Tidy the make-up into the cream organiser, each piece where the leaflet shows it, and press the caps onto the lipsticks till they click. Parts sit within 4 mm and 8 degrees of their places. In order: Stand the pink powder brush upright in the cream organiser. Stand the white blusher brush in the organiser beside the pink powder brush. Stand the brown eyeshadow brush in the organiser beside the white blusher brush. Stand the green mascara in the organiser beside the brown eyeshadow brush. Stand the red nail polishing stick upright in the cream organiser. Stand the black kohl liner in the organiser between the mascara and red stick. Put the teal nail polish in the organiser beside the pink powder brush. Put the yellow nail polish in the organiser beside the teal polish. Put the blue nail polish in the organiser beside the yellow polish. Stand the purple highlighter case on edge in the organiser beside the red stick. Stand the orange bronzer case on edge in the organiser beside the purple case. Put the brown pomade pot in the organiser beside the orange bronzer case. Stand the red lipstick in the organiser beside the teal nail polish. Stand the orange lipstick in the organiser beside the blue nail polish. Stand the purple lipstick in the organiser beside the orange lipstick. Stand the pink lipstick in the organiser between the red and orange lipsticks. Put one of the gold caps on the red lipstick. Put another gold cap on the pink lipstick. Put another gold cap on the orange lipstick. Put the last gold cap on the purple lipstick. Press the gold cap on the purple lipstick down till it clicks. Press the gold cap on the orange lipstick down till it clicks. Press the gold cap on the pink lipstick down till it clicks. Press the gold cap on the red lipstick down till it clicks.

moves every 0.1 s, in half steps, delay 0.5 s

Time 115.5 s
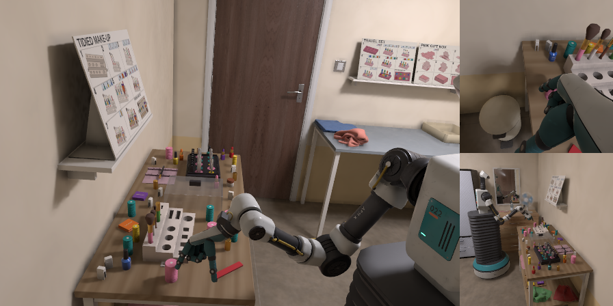C523 R488669423486587453411510545072t515488623i515606624m507543574r490540566l479539559e588664442

hold
hold
hold
hold
R511502507506506498500t500509502i500485502
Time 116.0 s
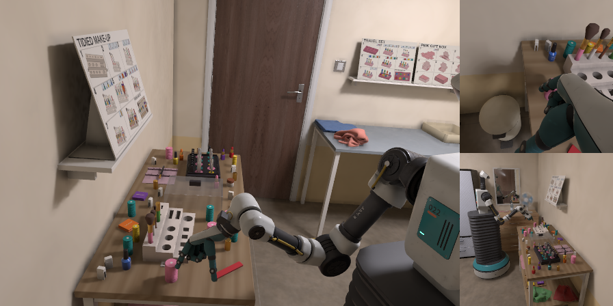C523 R488669424486587453411510545072t515488623i515606624m507543574r490540566l479539559e588664441

R518510516512510493500t500511501i500482498
R527518527518516490500t500513501i500484497
R533524533524520488500t500510497i500488485
R538528536525524487500t500510492i501489485
R536526537527524485500t500512485i501490488
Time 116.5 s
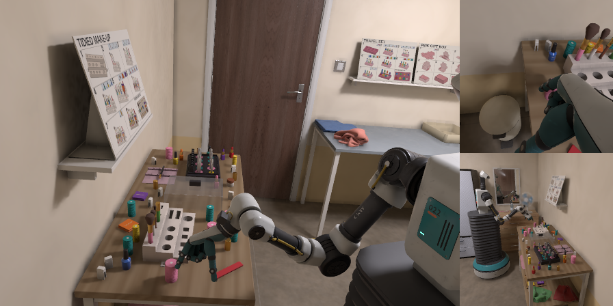C523 R488669424486587453411510545072t515488623i515606624m507543574r490540566l479539559e588664441

R538526539527524485500t501511485i501491495
R538528539527524485500t501512489i500497499
R536530537527524485500t500502498i500498499
R534528537525524487500t500502499i501497499m500500498r500500499l500500499
R529522531521520488500t500502499i500499500m500501500r500499500l500500501
